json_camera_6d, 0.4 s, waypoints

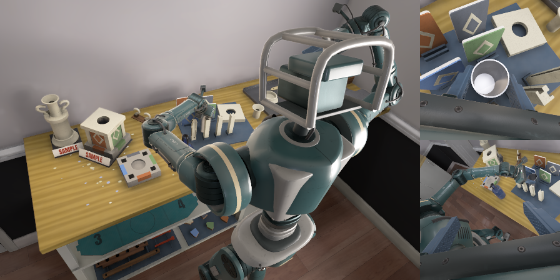R 324 -280 911, -84 42 35, 18 -40 90, 110. L -18 -127 1348, 19 14 97, 91 34 -23, 57. Base. Camera 968, 9 -71 -70
{"right": {"position": [0.324, -0.280, 0.911], "rotation": [-0.516, -0.815, -0.262, 0.176, -0.401, 0.899], "gripper": 0.110}, "left": {"position": [-0.018, -0.127, 1.348], "rotation": [0.366, -0.929, 0.064, 0.911, 0.343, -0.228], "gripper": 0.057}, "base": [0.000, 0.000, 0.000]}

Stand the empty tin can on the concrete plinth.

{"right": {"position": [0.324, -0.280, 0.911], "rotation": [-0.516, -0.815, -0.262, 0.176, -0.401, 0.899], "gripper": 0.110}, "left": {"position": [-0.016, -0.143, 1.332], "rotation": [0.366, -0.928, 0.064, 0.911, 0.344, -0.228], "gripper": 0.050}, "base": [0.000, 0.000, 0.000]}
